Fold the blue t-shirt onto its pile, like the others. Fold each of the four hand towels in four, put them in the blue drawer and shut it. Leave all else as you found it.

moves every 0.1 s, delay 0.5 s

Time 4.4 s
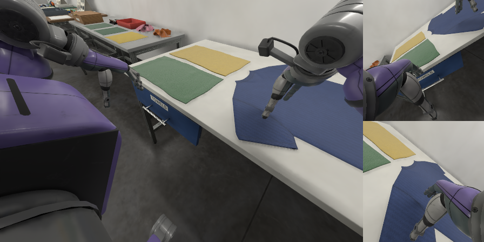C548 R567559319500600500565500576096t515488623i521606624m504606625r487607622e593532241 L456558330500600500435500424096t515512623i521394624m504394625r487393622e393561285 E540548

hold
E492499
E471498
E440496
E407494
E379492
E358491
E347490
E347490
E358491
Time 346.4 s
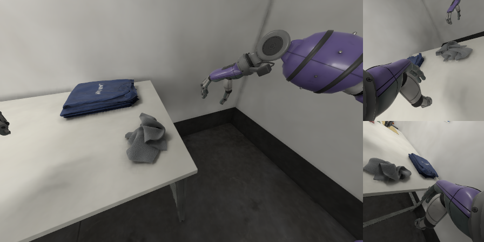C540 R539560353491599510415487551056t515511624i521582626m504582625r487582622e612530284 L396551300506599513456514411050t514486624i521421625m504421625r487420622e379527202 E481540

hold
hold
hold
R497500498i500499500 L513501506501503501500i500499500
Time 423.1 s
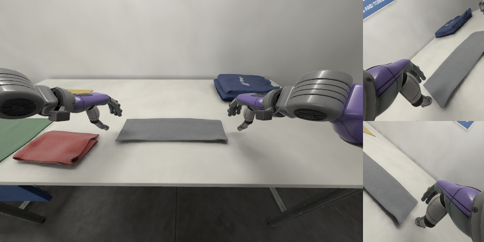C540 R550568333496598520478480595049t515515624i521579625m504579625r487580622e619534256 L439568334507598518462520409049t515485624i521421625m504421625r487420622e378535246 E500540

R501500500 L501500501500501500500t500501500i500499500m500499500
R505499500500498500500 L508501502500505501500
R510497500500497500500 L516502503499509501500t500502500r500499500
R512497500499497500500 L520503504498512501500t500501500i500499500m500499500
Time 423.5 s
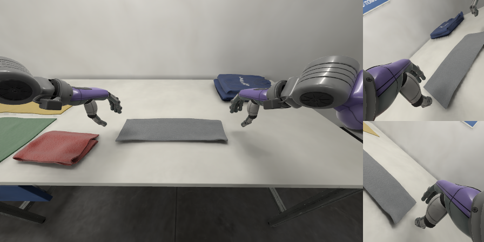C540 R551566334496598517475483595050t515514624i521579625m504579625r487580622e618533256 L439566335507599515458517411050t515485624i521421625m504421625r487420622e379535248 E500540

R512496501499498500500 L520502505498512502500t500502500i500498500m500499500r500498500e507500517
R512496500500497500500 L520502505499513502500t500501500
R512496500500497500500 L520502504499512501500t500502500m500498500r500498500
R512496500499497500500 L520503504499512501500t500501500m500499500
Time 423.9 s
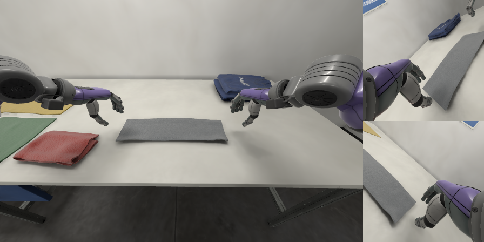C540 R553566334495598517473483595050t515514624i521579625m504579625r487580622e619533255 L442567335508599514452516414051t515486624i521420625m504420625r487420622e380536251 E500540

R511496500499497500500 L520503505498512501500t500501500i500499500m500498500
R511497500500497500500 L519502505498512501500t500501500m500499500
R512497500500497500500 L520502505499513501500t500502500i500498500m500498500r500499500
R512497500499497500500 L520502504499513502500m500499500
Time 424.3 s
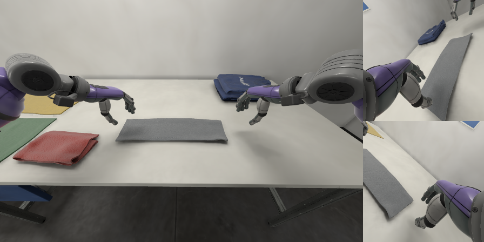C540 R558564334495599516469483594050t515514624i521579625m504579625r487580622e621532251 L451568337508599511436513424054t515488624i521418625m504419625r487418622e384536258 E500540

R512496500499498499500 L521503504499512502500m500499500r500498500
R512496500499498499500 L520502505499512501500
R512496500500497500500 L520503505498512501500
R512496501500497500500 L519505504499512501500e516500517
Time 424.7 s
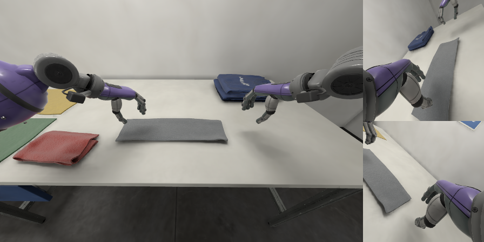C540 R562563334494599515465484592050t515514624i521579625m504579625r487580622e622532249 L458569339508599507425510435056t515489624i521418625m504417625r487417622e387537265 E500540

R511497500499497500500 L519507503500511502500e514500514
R507498500 L518508503500511501500e515502514
L518509502500511501500
L518508503500511501500
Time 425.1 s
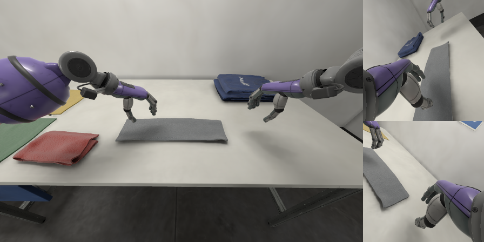C540 R568561334494599514461485591050t515514624i521579625m504579625r487580622e623531246 L468570341506600503413507452059t515490624i521416625m504416625r487415622e396539275 E500540

L519508502500511501500
L519508503500511501500
L518509503501511502500
L518509503501511502500
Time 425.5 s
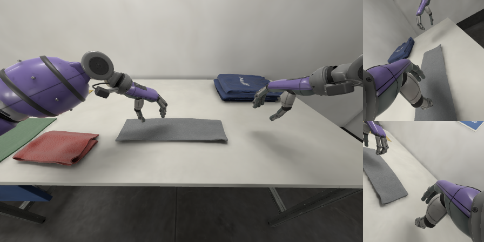C540 R571560334494599513459486590050t515514624i521579625m504579625r487580622e623531245 L475573342505600502406505467059t515490624i521416625m504416625r487415622e402540281 E500540

L517508503500510501500
L518508503500510501500
L517508503500510501500
L510508501500506501500
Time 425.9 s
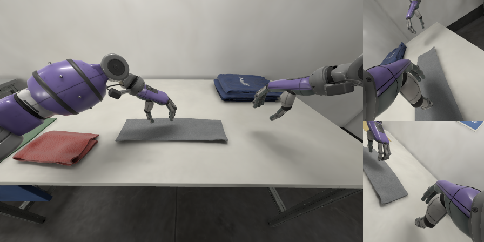C540 R571560334494599513459486590050t515514624i521579625m504579625r487580622e623531245 L483577343503600502401503483059t515490624i521416625m504416625r487415622e410542286 E500540

L504509500
L500510500
L500510500
L500509501
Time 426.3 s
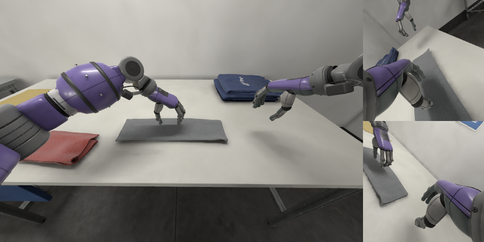C540 R571560334494599513459486590050t515514624i521579625m504579625r487580622e623531245 L491580344502600501400502498059t515490624i521416625m504416625r487415622e419543291 E500540

L500509500
L500509500
L499509500e499500500
hold
